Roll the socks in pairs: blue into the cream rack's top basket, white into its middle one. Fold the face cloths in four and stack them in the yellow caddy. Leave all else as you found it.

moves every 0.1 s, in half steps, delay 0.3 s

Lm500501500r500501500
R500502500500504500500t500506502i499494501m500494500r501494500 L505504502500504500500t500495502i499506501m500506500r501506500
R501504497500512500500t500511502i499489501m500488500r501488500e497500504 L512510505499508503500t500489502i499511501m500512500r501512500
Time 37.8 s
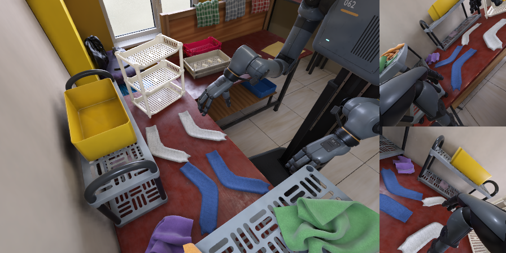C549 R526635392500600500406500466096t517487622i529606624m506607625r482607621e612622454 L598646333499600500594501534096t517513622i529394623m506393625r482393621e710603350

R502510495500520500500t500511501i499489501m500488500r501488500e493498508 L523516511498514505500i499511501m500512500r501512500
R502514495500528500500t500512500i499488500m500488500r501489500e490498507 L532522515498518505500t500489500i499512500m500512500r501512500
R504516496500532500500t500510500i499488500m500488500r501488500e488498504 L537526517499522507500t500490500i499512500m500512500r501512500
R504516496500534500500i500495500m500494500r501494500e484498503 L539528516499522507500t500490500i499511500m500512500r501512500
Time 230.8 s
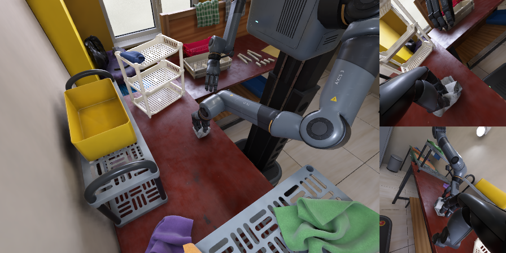C549 R529654452495597475480474406052t517513624i527581625m506581625r484581621e569551539 L513671395507599486545484412002t517467625i524448625m506447625r487452621e583592323

L493502517469506486500
L495504516470506488500
L495506516471506487500
L495506518470506488500
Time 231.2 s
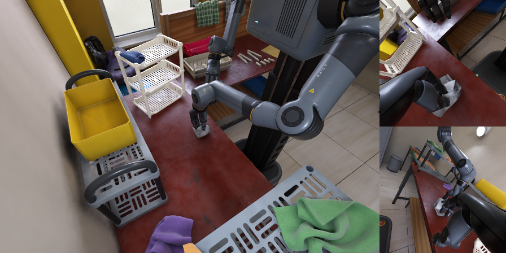C549 R529654452495597475479474406052t517513624i527581625m506581625r484581621e569551539 L512671398518590460537457418002t517467625i524448625m506448625r487452621e568591335

L494504519470506488500
L494508519470506488500
L496510520470504488500e460484582
L497510517473504491500e466480575
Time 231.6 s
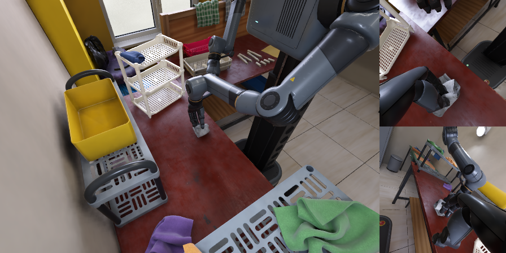C549 R529654452495597475479474406052t517513624i527581625m506581625r484581621e569551539 L511672401523579443530439427002t517467625i524448625m506448625r487452621e561590344

L495506513479504493500e477482562
Le486492536
L499500503497500499500
hold
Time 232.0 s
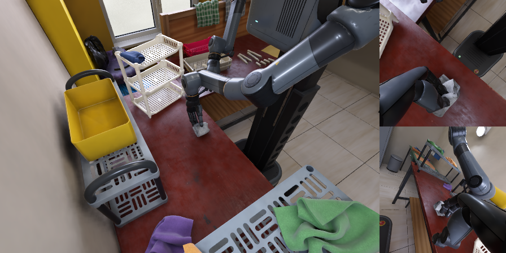C549 R529654453495597475479474406052t517513624i527581625m506581625r484581621e569551539 L510674404527561426521421442002t517467625i524448625m506448625r487452621e552586364

hold
L500500504497500499500
L496500511
L496500515496500500500
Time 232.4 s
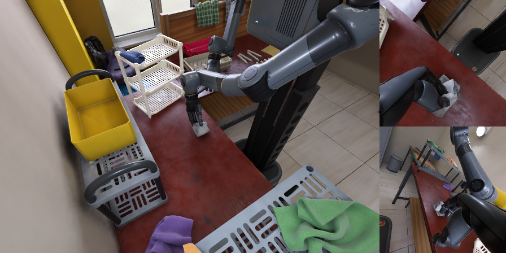C549 R529654452495597475479474406052t517513624i527581625m506581625r484581621e569551539 L510674404527560425520420443002t517467625i524448625m506448625r487452621e551586365

L497500513496500500500
L499500507
L499500503
hold
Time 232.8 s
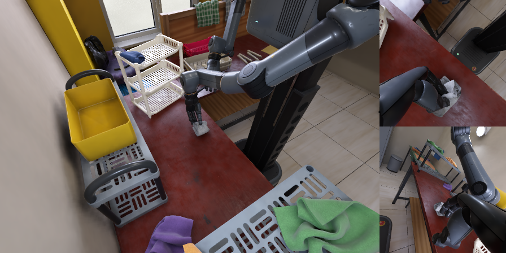C549 R529654452495597475479474406052t517513624i527581625m506581625r484581621e569551539 L509674407528558423520419446002t517467625i524448625m506448625r487452621e551586369

L500500500
L500500500
L499500503504500500500
L497498508507498501500
L496498511513496503500
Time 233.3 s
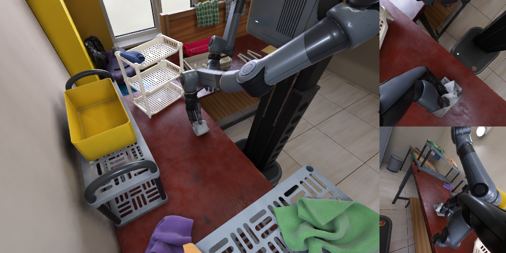C549 R529654452495597475479474406052t517513624i527581625m506581625r484581621e569551539 L509674407527558423520418446002t517467625i524448625m506448625r487452621e551586371

L494500514516496505500
L494502514516496505500
L495504518513496505500
L495506516511496504500
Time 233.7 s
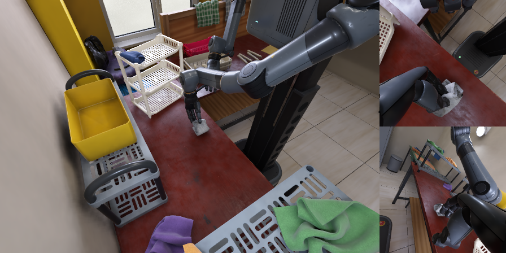C549 R529654452495597475479474406052t517513624i527581625m506581625r484581621e569551539 L508674410528565429523424440002t517467625i524448625m506448625r487452621e551586368

L495506516509496505500
L495506512506496504500
L496506506504496503500
L497504504503498501500
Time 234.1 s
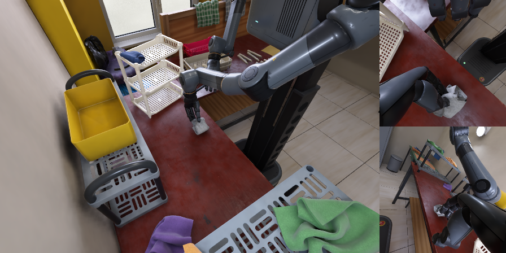C549 R529654452495597475479474406052t517513624i527581625m506581625r484581621e569551539 L507675413527571435527429434002t517467625i524448625m506448625r487452621e552587367

hold
hold
hold
L503496492503500501500e497496479
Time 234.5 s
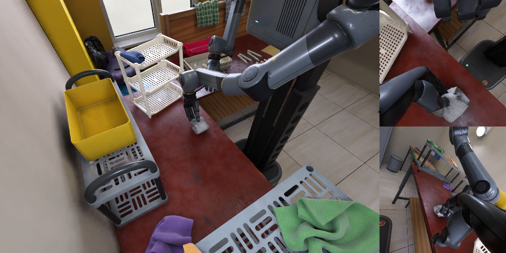C549 R529654452495597475479474406052t517513624i527581625m506581625r484581621e569551539 L506676415528573438529432433002t517467625i524448625m506448625r487452621e552587368

L505490484506500504500e495492453
L509484473512500507500
L512480465520500508500
L513482462524498508500
L514488464528498511500
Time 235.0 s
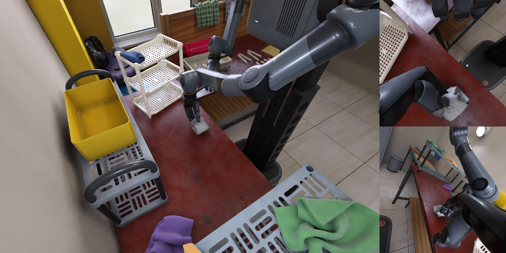C549 R529654453495597475479474406052t517513624i527581625m506581625r484581621e569551539 L507675413526576440530434431002t517467625i524448625m506448625r487452621e552586359

L511492468529498513500
L512494470529498513500
L510494471530498512500
L510498471530498512500
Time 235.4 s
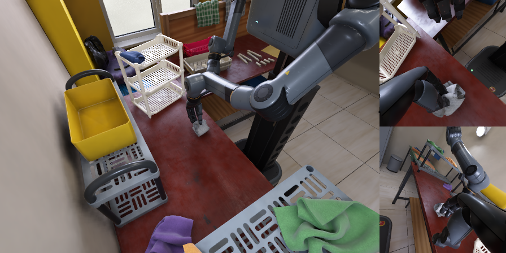C549 R529654452495597475479474406052t517513624i527581625m506581625r484581621e569551539 L509672407521586453535449422002t517466624i524448625m506447625r487452621e557587344

L510500471529498513500
L511502472529498513500
L511506472529496513500
L509508473529496513500
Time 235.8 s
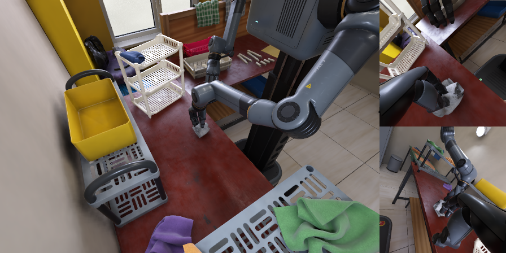C549 R529654452495597475479474406052t517513624i527581625m506581625r484581621e569551539 L511671400511596476540474412002t516466624i524448625m506447625r487452621e572588327

L509512473529496513500
L510516475529496514500
L511524477529498513500
L512530479526498512500e495476480
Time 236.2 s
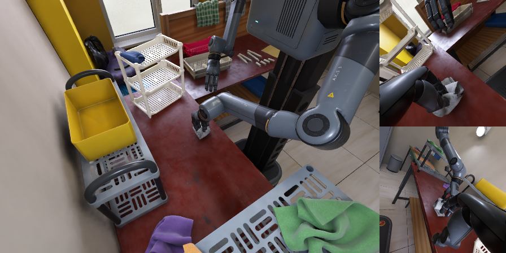C549 R529654452495597475480474406052t517513624i527581625m506581625r484581621e569551539 L513672396503600495544494410002t516466624i524448625m506447625r487452621e580588320

L505528484521498510500e485478487
L503522487514498506500
L502510495506498504500
hold
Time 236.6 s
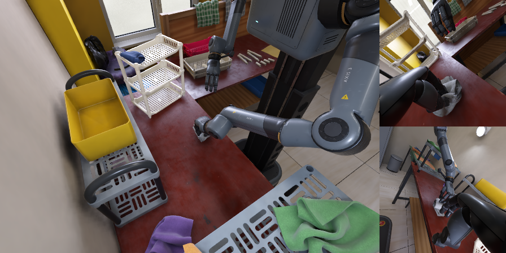C549 R530654452495597475479474406052t517513624i527581625m506581625r484581621e569551539 L515676392493599515545517412002t516466624i524448625m506447625r487452621e585584315

hold
hold
hold
L502496495503502501500i499509497m500504498
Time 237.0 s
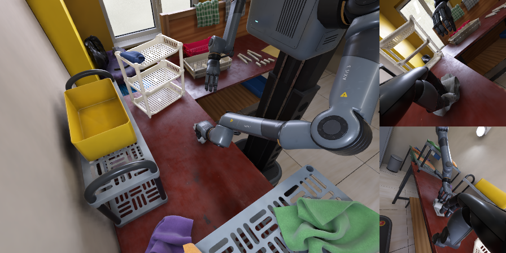C549 R529654452495597475479474406052t517513624i527581625m506581625r484581621e569551539 L515679390489597521545524414002t516466624i524448625m506447625r487452621e583583315

L505488491505502502500t501499500i500496501m500492501r499488503
L505484493506502504500t500523502i503471503m500471502r497468504
L505484497505502502500t501539500i504459501m500460500r496451500
L503484501505504502500t500539498i504459498m500461498
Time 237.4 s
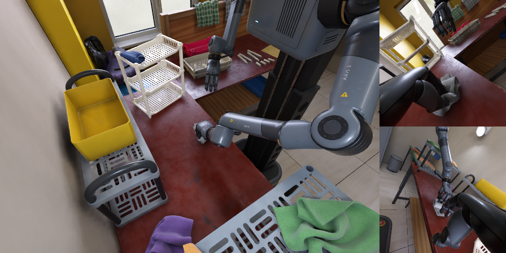C549 R529654452495597475479474406052t517513624i527581625m506581625r484581621e569551539 L515678389489597522545525414002t516466624i524447626m506447625r487452621e584582314

L501488502i502475496
L500492500503502501500t500510498r499491497
L500492500503502501500
L502496499503502501500r500498499
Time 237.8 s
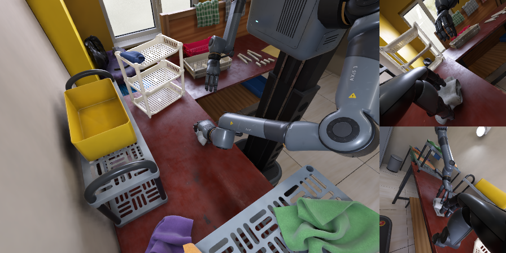C549 R530654452495597475479474406052t517513624i527581625m506581625r484581621e569551539 L516675389487596526543529414071t517498626i527411627m506410627r483408624e586582313

L503498501503504501500
L503498501
L503500501500502500500
L502500499500504500500
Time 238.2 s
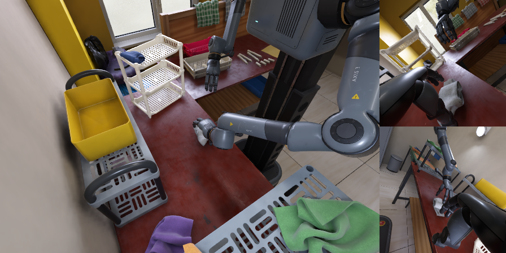C549 R529654452495597475479474406052t517513624i527581625m506581625r484581621e569551539 L516674389487595528541531414092t517508623i529399625m506399625r483399621e588583313

L503500501
L503500501501504502500
L504502500
L503502501502502499500
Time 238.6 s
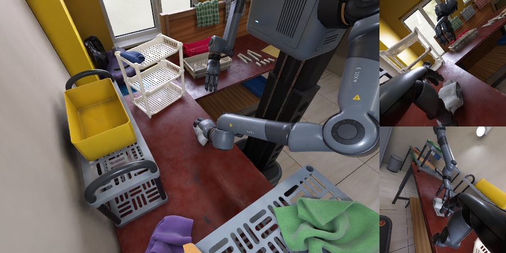C549 R529654452495597475479474406052t517513624i527581625m506581625r484581621e569551539 L517674389488595529539531413092t517508623i529399625m506399625r483399621e589583313

L503502501502502499500
L502502504500504500500
L502502504
L500502504
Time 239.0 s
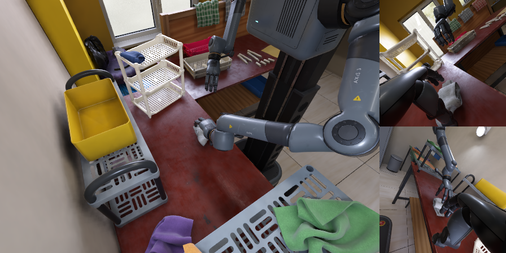C549 R529654452495597475479474406052t517513624i527581625m506581625r484581621e569551539 L518674389488595530537532413092t517508623i529399625m506399625r483399621e589584314

L500502504
L498504505
L498504505497500499500
L499506507495500498500
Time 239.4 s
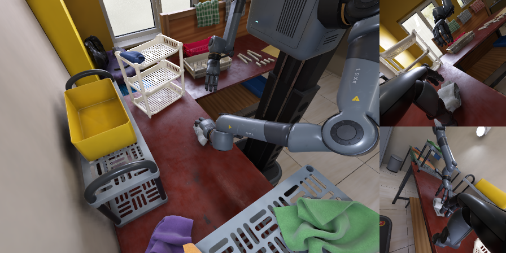C549 R529654452495597475479474406052t517513624i527581625m506581625r484581621e569551539 L518675390488595530535532412092t517508623i529399625m506399625r483399621e589585314

L497506508492500497500e472486498
L497508508491500495500
L497510508491500495500
L498510510489500496500
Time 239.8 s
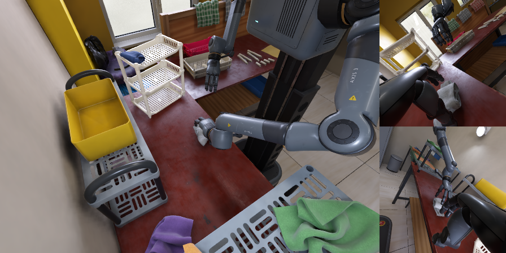C549 R529654452495597475479474406052t517513624i527581625m506581625r484581621e569551539 L518676392489596527536529411092t517508623i529399625m506399625r483399621e585584315

L497508508490500498500e466486503
L497508508492500497500
L497510508491500495500
L497510508489500496500
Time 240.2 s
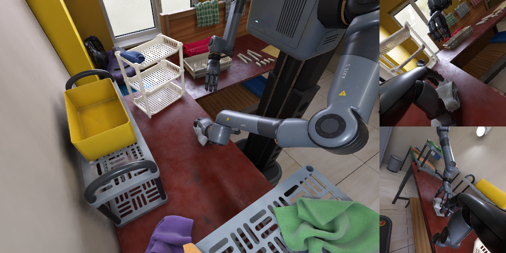C549 R529654452495597475479474406052t517513624i527581625m506581625r484581621e569551539 L517678393492597521536523410092t517508623i529399625m506399625r483399621e580582315

L498510505490500498500
L498508505492500497500e495508509
L497508504492500497500e495506509
L498506501493500499500
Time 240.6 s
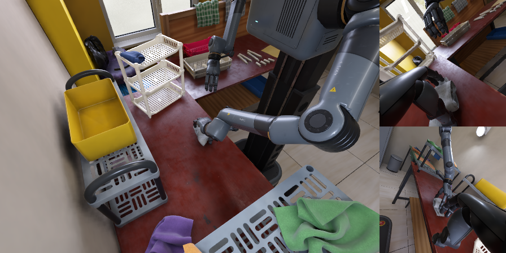C549 R529654452495597475479474406052t517513624i527581625m506581625r484581621e569551539 L517680395495599514537515408092t517508623i529399625m506399625r483399621e577582317

L500502500497500499500
hold
hold
hold
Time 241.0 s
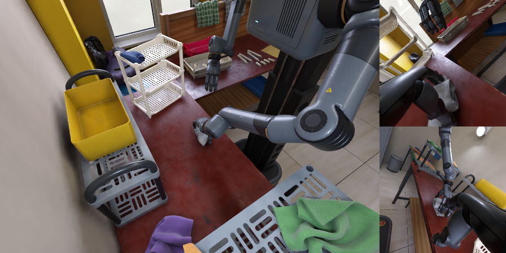C549 R529654452495597475479474406052t517513624i527581625m506581625r484581621e569551539 L516681395497600509537509408092t517508623i529399625m506399625r483399621e576583318

L502500499t500497500i500503500m500503500r500503500
L501500497t500491500i499509500m500508500r501509500
L503500496503500501500t500488500i499512500m500512500r501513500
L502500495t500489500i499512500m500512500r501512500
Lt500489500i499512500m500512500r501512500
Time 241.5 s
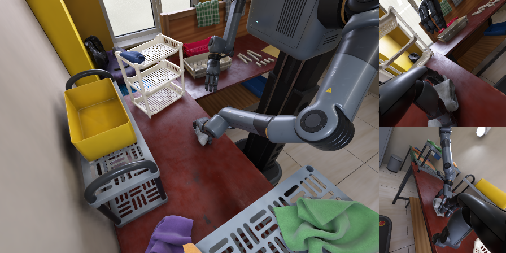C549 R529654452495597475479474406052t517513624i527581625m506581625r484581621e569551539 L516681395497600509537509408091t517507624i528400625m506400625r483400621e576583318

L501500497t500488500i499512500m500512500r501512500
L503500496503500501500t500489500i499512500m500512500r501512500
L502500495t500490500i499512500m500512500r501512500
L502500495t500491500i500505500m500505500r500505500
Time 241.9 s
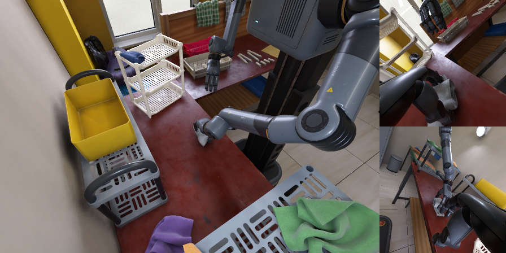C549 R529654452495597475479474406052t517513624i527581625m506581625r484581621e569551539 L517681394497599510537511408059t517492624i527417625m506416625r484416621e576582318

L503500496501500502500t500492500i500505500m500505500r500505500
L501500497503500501500t500499500m500502500r501507500
L501500497503500501500t500496499i499507499m500504499r501508500
L501500497503500501500t500492498i499509499m500506499r501507500
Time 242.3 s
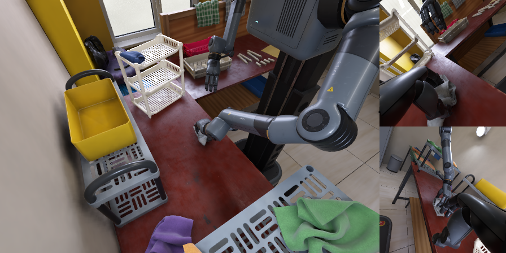C549 R529654452495597475479474406052t517513624i527581625m506581625r484581621e569551539 L517681393496599511537512408036t517480624i526428625m506427625r485428621e576581317

L503500496503500501500t501490498
L502500495503500501500i500506499m500505499r500503500
L503500496503500501500r500504500
L503500496505500502500t500499500i500502500m500503500r500504500
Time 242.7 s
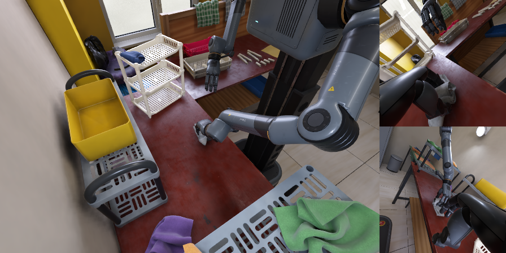C549 R529654452495597475479474406052t517513624i527581625m506581625r484581621e569551539 L517681393495599513537514408024t517474623i525436624m506432624r486436621e576580316

L503500496t499502501
L502500495503500501500i500500501r500502500
L502500495505500502500i500501500r500503500
L502500495505500502500m500501500
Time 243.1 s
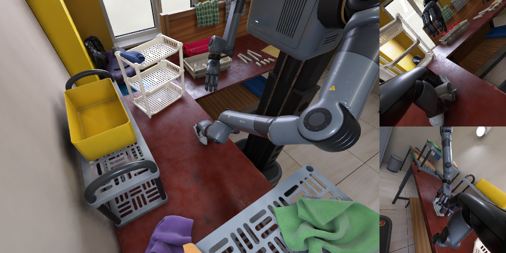C549 R529654452495597475479474406052t517513624i527581625m506581625r484581621e569551539 L518681392494599516537517409016t518470622i525439624m506436624r486440621e575579316

L502500495505500502500m500502500
L501500497505500502500
L501500497r500501500
hold
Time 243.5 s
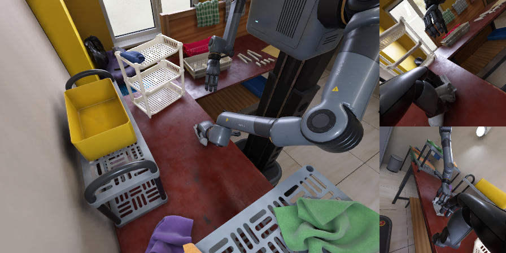C549 R529654452495597475479474406052t517513624i527581625m506581625r484581621e569551539 L518681391492598519536521409018t517473623i525439624m506437624r487443621e578581315

hold
hold
L502500499t500497500i500502500m500501500
Lt501493499i500505499m500502500
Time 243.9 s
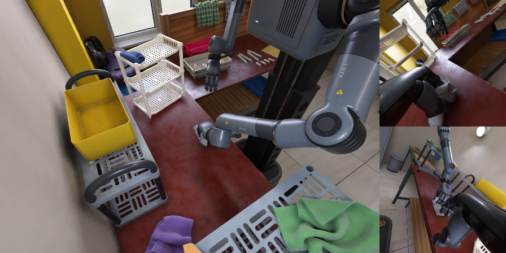C549 R529654452495597475479474406052t517513624i527581625m506581625r484581621e569551539 L518681390492597521536523410018t517473623i525439624m506438624r487444621e580582315

L501500497t501491498m500503499r500501500
L501500497i500505499m500503499r500502500
L501500497t500494498m500503499
L501498497
L500494496495500498500t500495499i500504499e480480492
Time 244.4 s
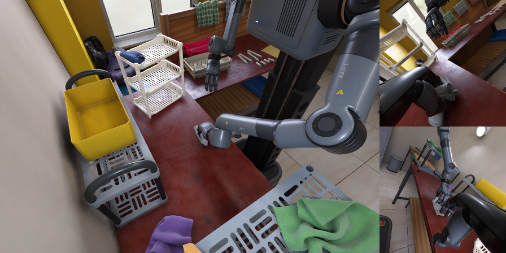C549 R529654452495597475479474406052t517513624i527581625m506581625r484581621e569551539 L518681390492597521536523410011t518469623i525442624m506439624r487444621e580582315

L503490492489500496500m500502500e461460488
L502486490484500495500t500494499i500504499r500501500e459456489
L502482495480502492500i500505499m500503500e483476493
L503480501478502491500r500502500
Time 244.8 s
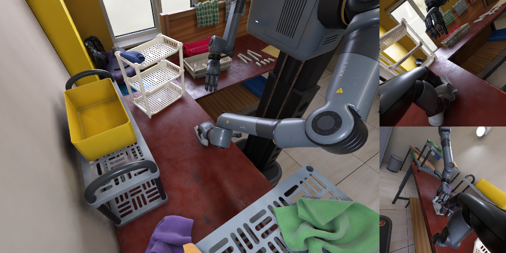C549 R530654452495597475480474406052t517513624i527581625m506581625r484581621e569551539 L519680389493598518537520409010t517468622i524442624m506441624r487445621e579580314

L498484505472500489500t501493498m500503499
L495488509470500488500i500505498m500503499r500502500
L492488515468500489500t501492498
L490490516465500488500i500505498
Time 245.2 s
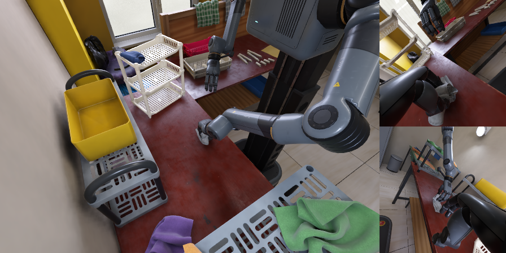C549 R529654452495597475479474406052t517513624i527581625m506581625r484581621e569551539 L519677388501600500536500407009t517468623i524443625m506442624r487447621e575576313

L491494518467502487500
L492496520467502487500
L494498519468502489500
L495500518468502489500
